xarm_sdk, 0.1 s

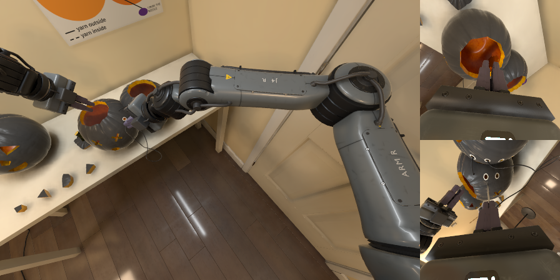R 550 158 215, 31 72 -62, -41 -49 -77, 1. L 649 293 215, 29 -22 -93, 83 -43 36, 9. Base. Camera 222 -15 636, 45 -11 -89, -24 -97 0
right.set_servo_cartesian([550.5, 157.9, 214.9, -129.0, 8.4, -30.1])
right.set_gripper_position(7)
left.set_servo_cartesian([648.9, 292.9, 215.3, 158.9, 3.5, 61.4])
left.set_gripper_position(78)
base.move(0.0, 0.0, 0.0)

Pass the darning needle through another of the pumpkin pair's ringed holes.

right.set_servo_cartesian([554.4, 160.8, 212.3, -128.8, 8.2, -30.0])
right.set_gripper_position(1)
left.set_servo_cartesian([649.0, 292.7, 215.4, 158.9, 3.5, 61.4])
left.set_gripper_position(84)
base.move(0.0, -0.1, 0.0)
